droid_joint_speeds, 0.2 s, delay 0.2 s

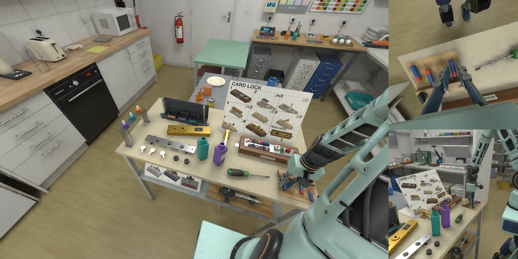R joints 26 30 2 125 -2 24 -22, 381 -157 28, 0 1 -100, 1 100 1, 24. Torso joints 406. Base. Camera -4 159 682, 65 20 -73, 30 -95 0

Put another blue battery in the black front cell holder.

[0.00, 0.00, 0.00, 0.00, 0.00, 0.00, 0.00, 1.00, 0.000, 0.000, 0.000, 0.00]
